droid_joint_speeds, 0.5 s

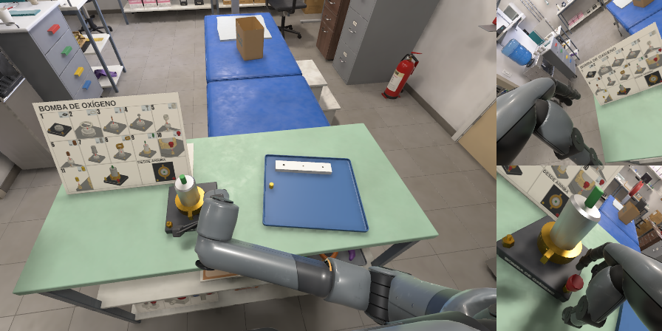R joints 18 17 -63 106 -11 -83 68, 457 38 61, 0 0 -100, 100 4 0, 42, tips 17 10 123, 28 92 124, 6 44 75, -13 40 67. L joints -23 71 63 142 82 -103 44, 362 419 456, -1 0 -100, -95 -30 1, 96, tips 17 13 122, 29 -106 123, 6 -107 125, -18 -107 121. Torso joints 769. Base. Head -8 50. Camera 129 -13 679, 63 -9 -77, -14 -99 0

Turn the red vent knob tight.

[0.06, 0.09, -0.02, 0.04, 0.13, 0.13, -0.13, 0.74, 0.000, 0.020, 0.000, -0.002, -0.025, 0.001, 0.000, 0.000, 0.000, 0.000, 0.000, 0.000, 0.00, 0.00, 0.00, 0.00, 0.00, 0.00, 0.00, 0.00, 0.000, 0.000, 0.000, 0.000, 0.000, 0.000, 0.000, 0.000, 0.000, 0.000, 0.000, 0.000, 0.000, -0.001, 0.000, 0.003, 0.00, 0.00]
